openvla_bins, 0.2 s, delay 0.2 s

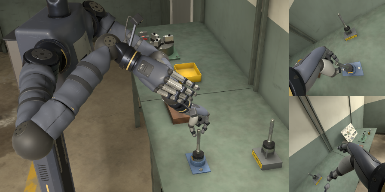R 105 -42 1041, 75 29 59, 46 42 -78, 96, tips 15 -12 123, 21 106 124, 4 106 125, -13 107 122, -28 104 102. L 203 135 1415, 5 85 52, -88 29 -38, 10, tips 15 -29 124, 15 -65 125, 6 -44 74, -10 -40 66, -21 -39 59. Base. Camera 1023, -5 -85 -53

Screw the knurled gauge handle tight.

128 128 128 128 128 128 255 128 128 128 128 128 128 128 128 128 128 128 128 128 128 128 128 128 128 128 128 128 9 128 124 128 128 131 128 128 128 128 128 128 128 128 128 128 128 128 128
